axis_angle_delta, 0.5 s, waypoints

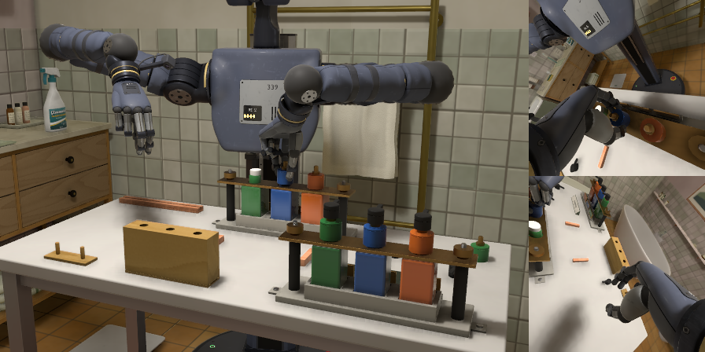R 471 -211 1043, 1 0 -100, 86 51 0, 39, tips 15 20 124, 24 73 125, 6 74 126, -10 41 66, -22 39 60. L 431 92 986, 1 -1 -100, 88 48 0, 28, tips 14 -26 124, 23 -68 125, 6 -69 125, -10 -43 56, -22 -42 51. Base. Camera 1655 211 1277, -96 -13 -24, -13 99 0

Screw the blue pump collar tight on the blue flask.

right position: 0.0 0.0 0.0; rotation: 0.64 0.75 0.17 0.1; gripper: 3.9; thumb: 0.0 0.0 0.0; index: 0.0 0.0 0.0; middle: 0.0 0.0 0.0; ring: 0.0 0.0 0.0; little: 0.0 0.0 -0.1
left position: 0.0 0.0 0.0; rotation: 0.01 -0.01 -1.00 55.0; gripper: 1.3; thumb: 0.1 -1.9 -0.5; index: -0.1 1.0 -0.2; middle: 0.0 0.9 -0.3; ring: 0.0 0.0 0.0; little: 0.0 0.0 0.0
base: 0.0 0.0 0.0
